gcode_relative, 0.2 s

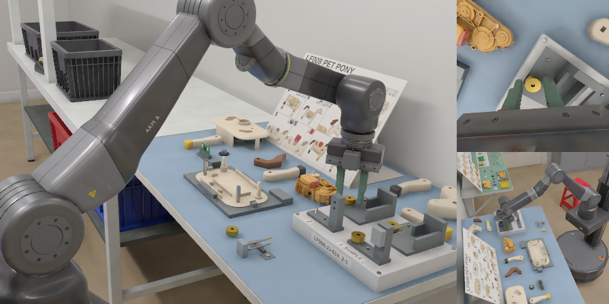R 679 -210 63, 0 0 -100, 26 -97 0, 34. Base. Camera -289 -642 545, 73 58 -36, 63 -77 3

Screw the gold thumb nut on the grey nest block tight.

G91 G1 X-0.1 Y-0.3 Z0.1 A0.1 B0.1 C24.0 S34.2
